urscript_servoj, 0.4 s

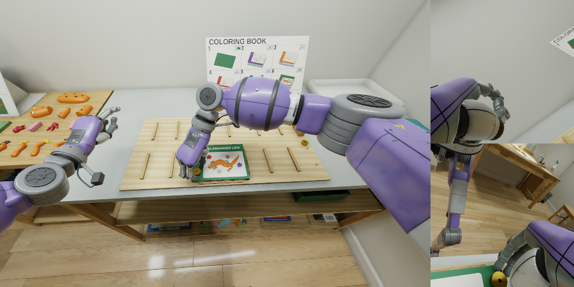R joints 105 19 -89 82 114 -77 -82, 430 37 42, 0 1 -100, -77 64 1, 25, tips 15 27 124, 24 67 125, 6 67 125, -10 41 65. L joints 59 79 -60 120 -44 -40 117, 553 293 114, 74 -8 -66, -66 7 -75, 0, tips 33 -78 95, 29 -110 121, 5 -40 64, -10 -38 59. Torso joints 383. Base. Head -3 49. Camera 178 -5 459, 65 -4 -76, -6 -100 0
servoj([1.8379, 0.3269, -1.5491, 1.4380, 1.9877, -1.3472, -1.4288]) # right
rq_move(188) # right
set_thumb([0.015, 0.027, 0.124]) # right
set_index([0.024, 0.067, 0.125]) # right
set_middle([0.006, 0.067, 0.125]) # right
set_ring([-0.010, 0.041, 0.065]) # right
servoj([1.0265, 1.3733, -1.0504, 2.1019, -0.7652, -0.6920, 2.0349]) # left
rq_move(255) # left
set_thumb([0.033, -0.078, 0.095]) # left
set_index([0.029, -0.110, 0.121]) # left
set_middle([0.005, -0.040, 0.064]) # left
set_ring([-0.010, -0.038, 0.059]) # left
set_torso([0.383])
set_base([0.000, 0.000, 0.0000])
set_head([-0.0604, 0.8619])

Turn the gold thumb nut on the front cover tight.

servoj([1.8685, 0.1671, -1.5814, 1.2533, 2.0049, -1.6114, -1.8218]) # right
set_ring([-0.010, 0.041, 0.066]) # right
servoj([1.0273, 1.3737, -1.0498, 2.1028, -0.7650, -0.6913, 2.0349]) # left
set_thumb([0.032, -0.078, 0.095]) # left
set_head([-0.0618, 0.8618])
